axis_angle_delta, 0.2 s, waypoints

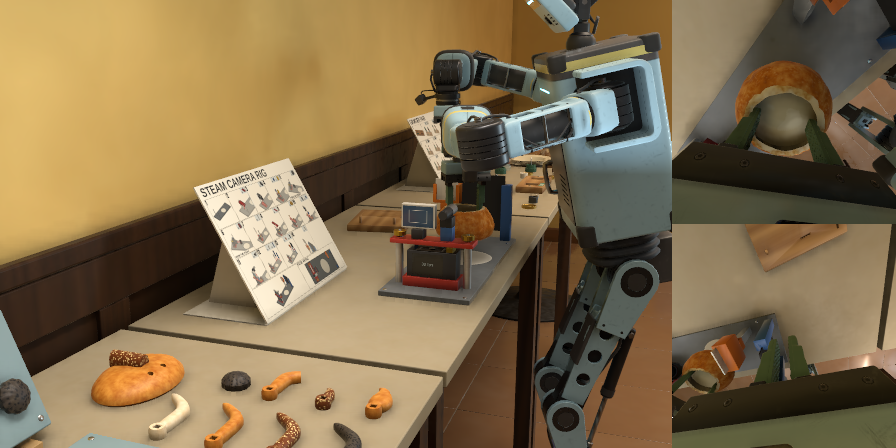R 359 -165 1096, 0 0 -100, -27 -96 0, 14. L 315 124 982, 0 -2 -100, -97 -25 0, 63. Base. Camera 381 2009 1376, 13 -97 -22, -99 -13 -2

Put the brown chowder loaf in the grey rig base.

right position: 0.0 0.0 0.0
left position: -0.1 0.0 -2.3; rotation: -0.06 0.89 0.45 0.1; gripper: 6.5
base: 0.0 0.0 0.0
